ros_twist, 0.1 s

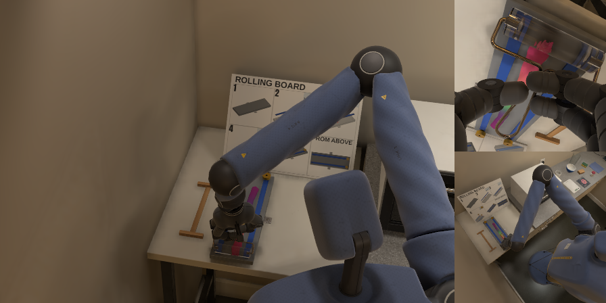R 631 134 67, 39 -12 -91, 0 99 -13, 0, tips 0 -14 160, 15 5 155, -15 11 162. Base. Camera -790 327 1527, 77 -9 -63, -12 -99 0

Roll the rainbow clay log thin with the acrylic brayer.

twist: {linear: {x: 0.000, y: 0.000, z: 0.000}, angular: {x: 0.00, y: 0.00, z: 0.00}}
gripper: {position: 0.000}
thumb: {thumb_x: 0.000, thumb_y: 0.000, thumb_z: 0.000}
index: {index_x: 0.000, index_y: 0.000, index_z: 0.000}
middle: {middle_x: 0.000, middle_y: 0.000, middle_z: 0.000}
cmd_vel: {linear: {x: 0.000, y: 0.000}, angular: {z: 0.00}}
